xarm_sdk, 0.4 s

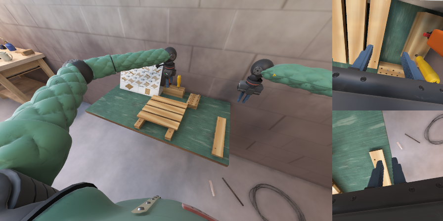R 756 -356 188, 0 0 -100, -21 -98 0, 19. L 874 125 184, 0 0 -100, 98 -21 0, 61. Base. Head 11 45. Camera 145 12 648, 68 13 -72, 18 -98 0
right.set_servo_cartesian([755.6, -356.2, 188.3, 179.7, 0.0, -12.3])
right.set_gripper_position(147)
left.set_servo_cartesian([873.9, 125.1, 183.6, -179.8, 0.2, 77.9])
left.set_gripper_position(475)
base.move(0.0, 0.0, 0.0)
head.move(10.6, 45.3)

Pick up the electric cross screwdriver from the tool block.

right.set_servo_cartesian([755.1, -355.9, 188.6, 179.8, 0.0, -12.3])
left.set_servo_cartesian([930.3, 133.0, 258.7, -180.1, -0.1, 77.9])
head.move(10.5, 45.3)
